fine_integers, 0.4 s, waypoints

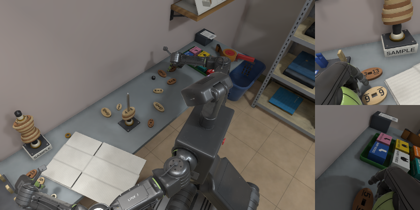R 436 -633 27, 35 -9 -93, -25 -97 0, 58, tips 14 -3 125, 15 97 126, 6 43 74, -10 40 66, -22 39 59. L 599 469 47, 3 -37 -93, -100 -6 -1, 33, tips 15 -13 124, 15 -80 126, 7 -43 74, -10 -40 66, -21 -39 59. Base. Camera -46 650 1123, 27 -61 -74, -88 -47 6
43649,-63299,2720,30226,-3777,5609,5815,1444,-305,12457,1493,9680,12559,634,4340,7394,-1003,4027,6575,-2177,3859,5911,59949,46920,4723,20792,-19624,4167,3343,1473,-1335,12413,1499,-8040,12552,658,-4316,7440,-982,-3990,6568,-2150,-3915,5948,0,0,0

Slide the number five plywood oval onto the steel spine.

43665,-63591,1215,30223,-3758,5630,4175,1491,585,12464,1498,8772,12569,635,4373,7349,-1008,4024,6565,-2128,3864,5856,59947,46945,4722,20792,-19624,4175,3336,1475,-1273,12411,1501,-8034,12555,659,-4318,7451,-987,-3989,6573,-2129,-3916,5961,-2,13,-1
